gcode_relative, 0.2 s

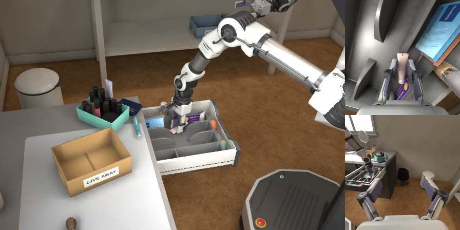R 602 -351 320, 61 79 -7, 79 -61 7, 96. L 606 185 21, 4 11 -99, 94 -34 0, 23. Camera 129 1125 1004, 35 -66 -66, -86 -51 5

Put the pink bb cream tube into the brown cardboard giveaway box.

T2 G91 G1 X0.0 Y1.9 Z10.3 A0.7 B0.3 C0.0 S19.0
